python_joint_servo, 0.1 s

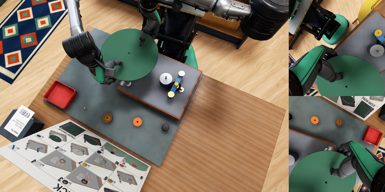R joints 101 23 -79 66 -88 105 -116, 541 -80 1018, -64 23 -74, 69 -26 -68, 50, tips 15 15 124, 21 79 125, 4 80 125, -12 80 122, -28 82 109. L joints 112 22 -87 116 -80 89 83, 381 -28 1017, 66 -16 -73, 72 -15 68, 50, tips 15 -14 124, 21 -80 126, 4 -80 125, -13 -80 122, -28 -82 110. Torso joints 230. Base. Camera 745 163 1588, -25 -18 -95, -40 92 -6
right.servo_j([1.758, 0.398, -1.375, 1.146, -1.537, 1.830, -2.020])
right.gripper.move(0.050)
right.move_thumb(0.015, 0.015, 0.124)
right.move_index(0.021, 0.079, 0.125)
right.move_middle(0.004, 0.080, 0.125)
right.move_ring(-0.012, 0.080, 0.122)
right.move_little(-0.028, 0.082, 0.109)
left.servo_j([1.961, 0.379, -1.527, 2.033, -1.404, 1.560, 1.444])
left.gripper.move(0.050)
left.move_thumb(0.015, -0.014, 0.124)
left.move_index(0.021, -0.080, 0.126)
left.move_middle(0.004, -0.080, 0.125)
left.move_ring(-0.013, -0.080, 0.122)
left.move_little(-0.028, -0.082, 0.110)
torso.move(0.230)
base.move(0.000, 0.000, 0.000)

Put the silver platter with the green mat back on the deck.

right.servo_j([1.764, 0.286, -1.376, 1.079, -1.540, 1.808, -1.880])
right.gripper.move(0.048)
right.move_thumb(0.015, 0.014, 0.124)
right.move_index(0.021, 0.077, 0.125)
right.move_ring(-0.012, 0.078, 0.121)
left.servo_j([1.939, 0.619, -1.511, 2.162, -1.399, 1.586, 1.248])
left.gripper.move(0.049)
left.move_index(0.021, -0.078, 0.126)
left.move_ring(-0.012, -0.077, 0.121)
left.move_little(-0.027, -0.082, 0.110)
